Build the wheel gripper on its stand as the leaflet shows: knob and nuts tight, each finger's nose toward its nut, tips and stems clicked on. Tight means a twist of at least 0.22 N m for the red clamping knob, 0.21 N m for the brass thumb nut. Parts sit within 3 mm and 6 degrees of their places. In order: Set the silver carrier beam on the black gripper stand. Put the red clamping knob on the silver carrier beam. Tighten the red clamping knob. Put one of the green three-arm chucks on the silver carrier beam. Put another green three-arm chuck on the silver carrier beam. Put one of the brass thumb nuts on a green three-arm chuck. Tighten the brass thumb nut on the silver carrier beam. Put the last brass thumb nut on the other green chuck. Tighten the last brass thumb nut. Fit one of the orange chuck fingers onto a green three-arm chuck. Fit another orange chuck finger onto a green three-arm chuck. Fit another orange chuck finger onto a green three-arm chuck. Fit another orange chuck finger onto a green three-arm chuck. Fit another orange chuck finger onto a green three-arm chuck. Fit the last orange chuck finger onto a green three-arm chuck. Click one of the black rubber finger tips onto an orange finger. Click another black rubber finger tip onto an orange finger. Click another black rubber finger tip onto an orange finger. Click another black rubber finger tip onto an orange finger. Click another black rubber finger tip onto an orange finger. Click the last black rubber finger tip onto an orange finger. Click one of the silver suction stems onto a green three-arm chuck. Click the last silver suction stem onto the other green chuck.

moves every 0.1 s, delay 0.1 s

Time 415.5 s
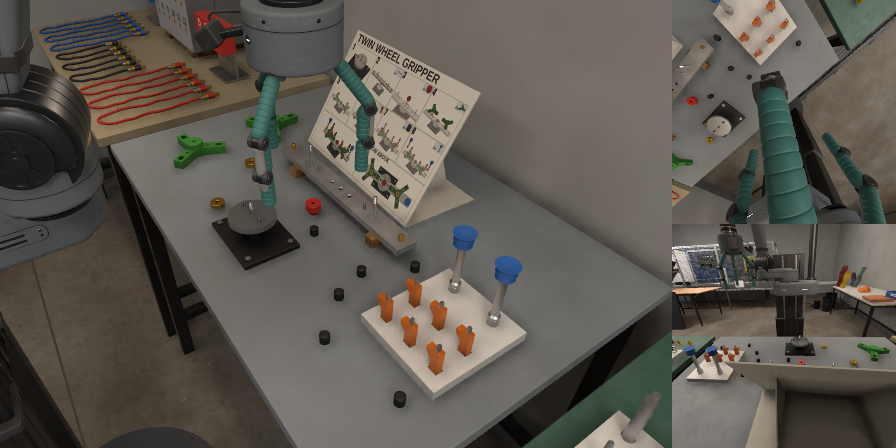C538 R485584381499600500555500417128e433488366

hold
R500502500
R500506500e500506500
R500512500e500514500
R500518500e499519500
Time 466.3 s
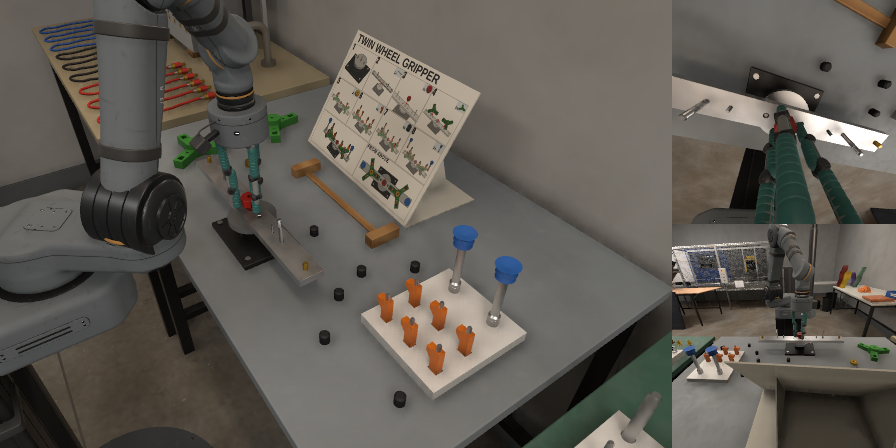C538 R454644450501600498600499498034e439532409

R500500500500549499500
R500500500501549498500
R500500500501549498500e499501497
R500500500500549498500
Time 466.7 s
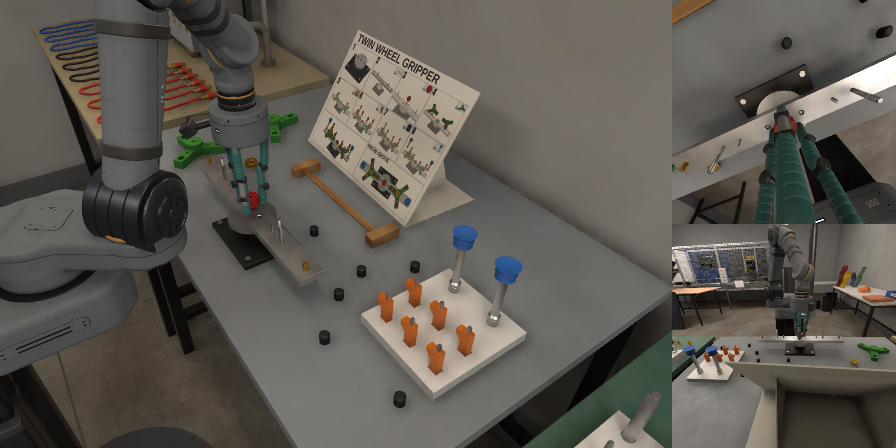C538 R454644450500600498572498431034e439532410

R500500500500549498500
R500500500500549498500
R500500500500549498500
R500500500500549498500
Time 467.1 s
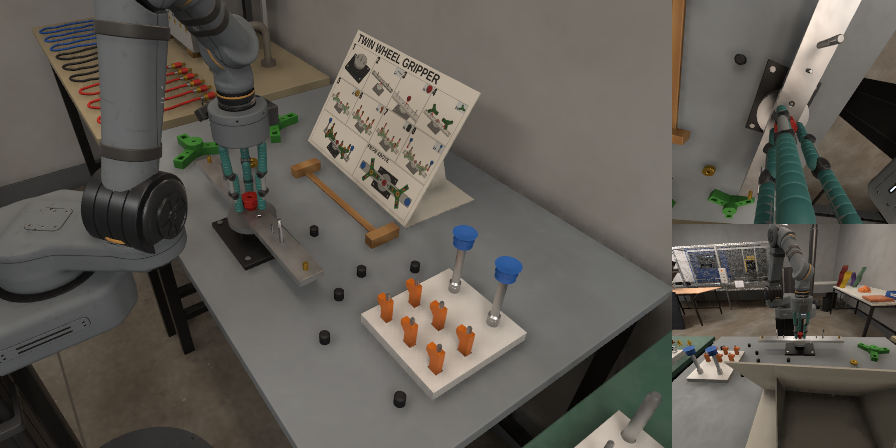C538 R454644450500600498506498400034e439532409

R500500500500547498500
R500500500500537498500
R500500500500525498500
R500500500500519499500
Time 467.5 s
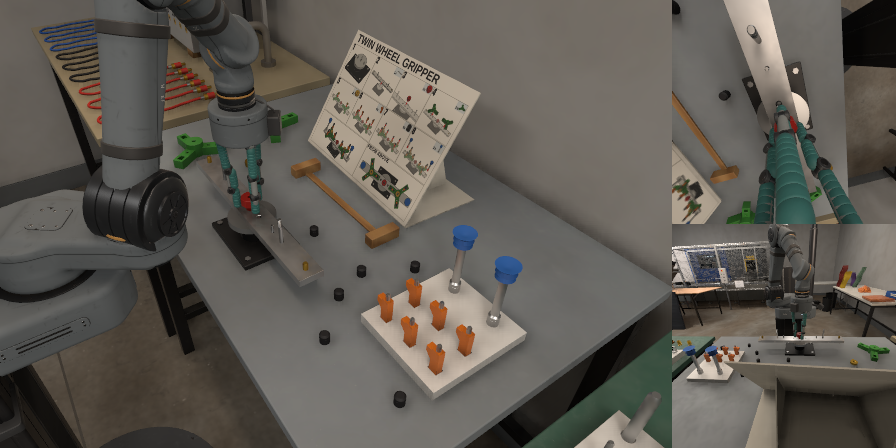C538 R454644450500600498447498415033e439532410

R500500500500518499500
R500500500500518499500
R500500500500518499500
R500500500500518498500
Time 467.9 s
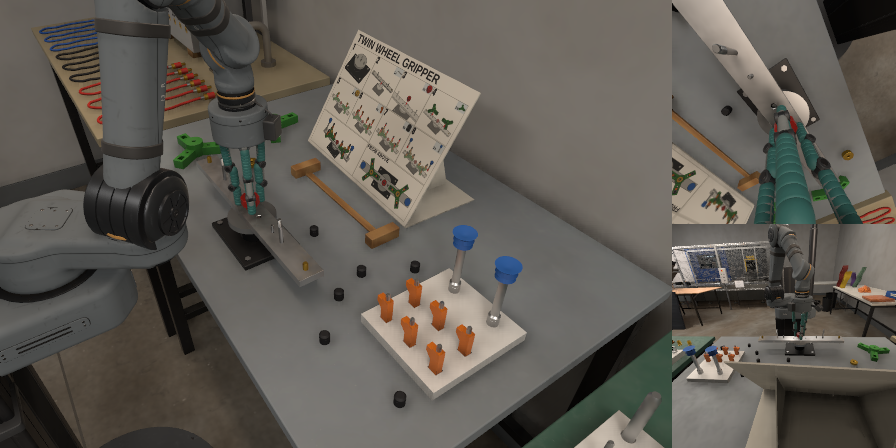C538 R454645450500600498426498433033e439532410

R500500500500517498500e500502497
R500500500500510499500
hold
hold
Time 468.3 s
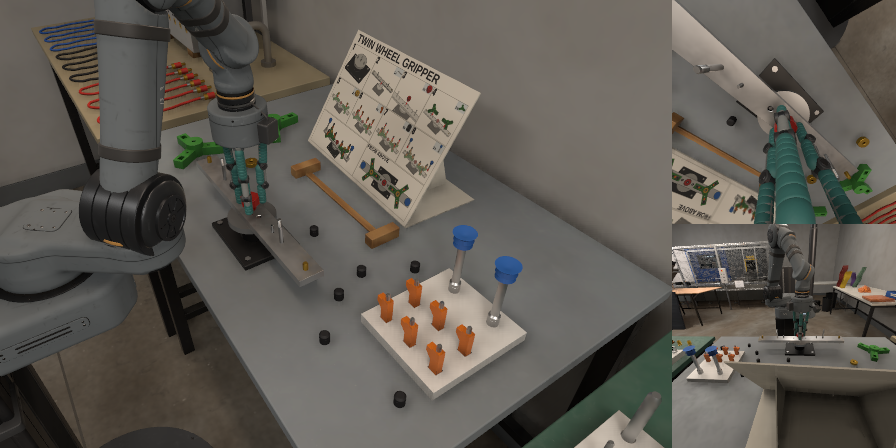C538 R454645450500600498414499449033e439533410

hold
hold
R500500500500505499500
R500500500500511499500
R500500500500513499500
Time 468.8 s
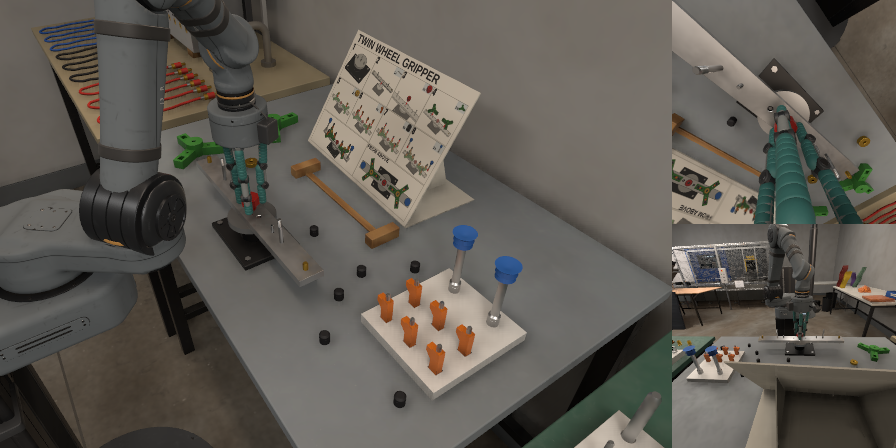C538 R454645450500600498413499451033e439532409

R500500500500513499500
R500500500500513499500
R500500500500512499500
hold
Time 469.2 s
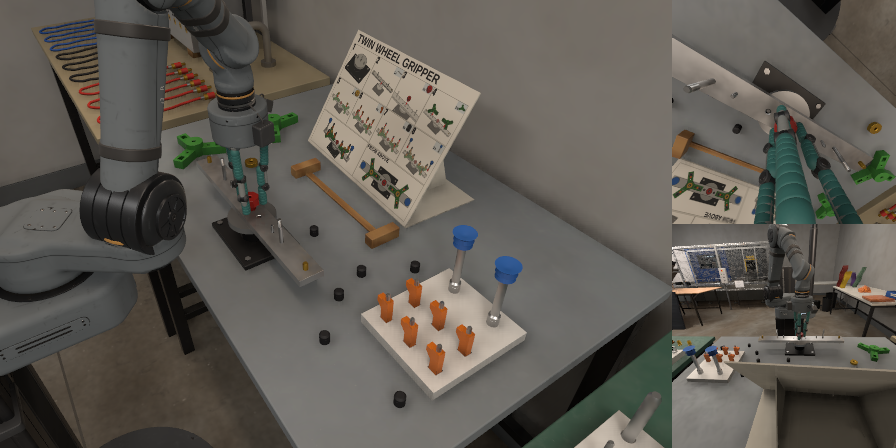C538 R454645450500600498405499468033e439532410

R500500500500503499500
hold
hold
hold
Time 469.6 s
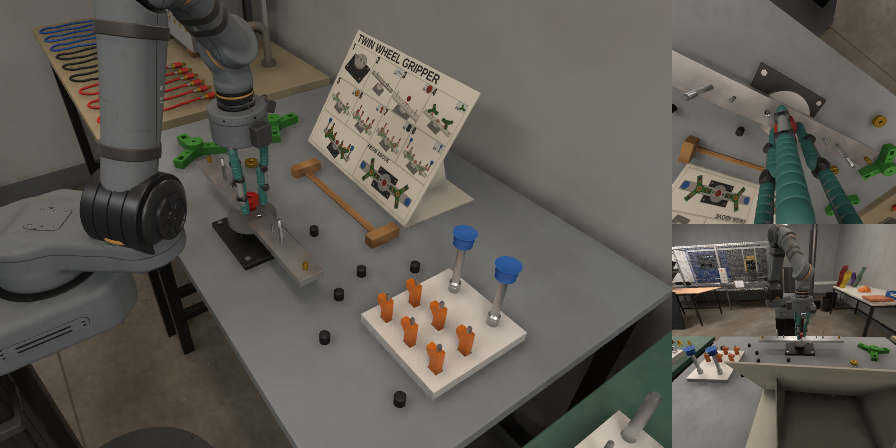C538 R454645450501600498403500474033e439532409

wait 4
R500500500500505500500
R500500500500509500500
R500500500500507499500
hold
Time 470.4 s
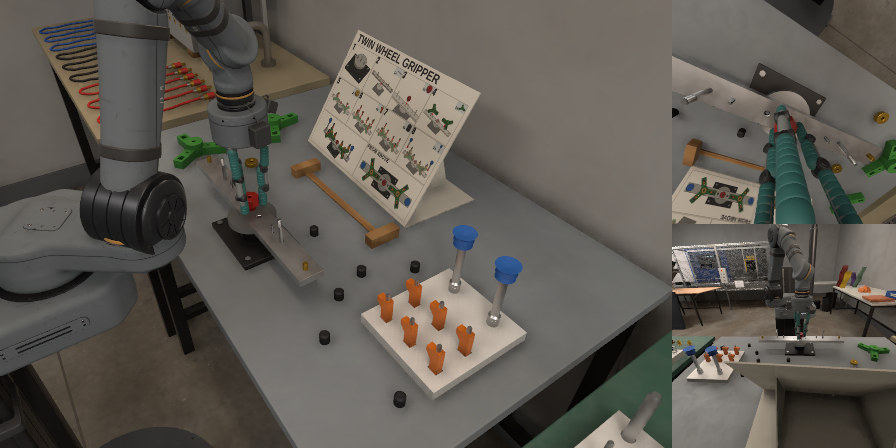C538 R454645450500600498402500480033e439532410

R500500500500502500500
hold
hold
R500500500500501500514
R500500500500501500512
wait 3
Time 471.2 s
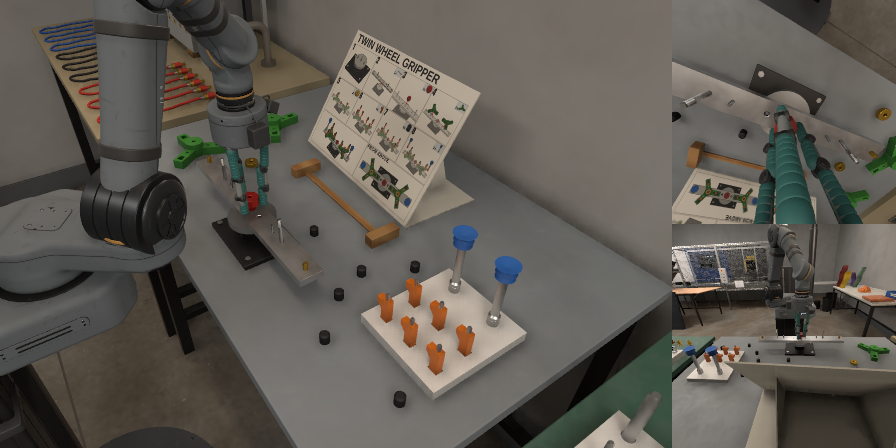C538 R454645450501600498402500482033e439532409

hold
hold
hold
R500499500
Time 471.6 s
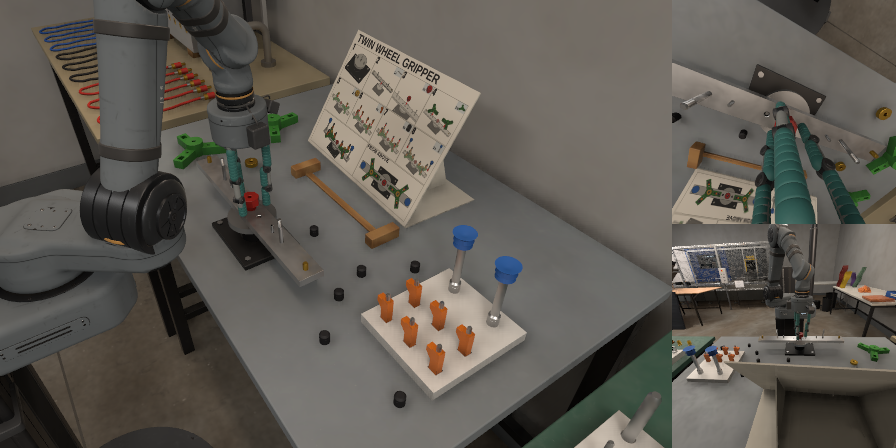C538 R454645450501600498402500483045e439532409

R500494500
R500487501
R498478503
R495471509500498500500
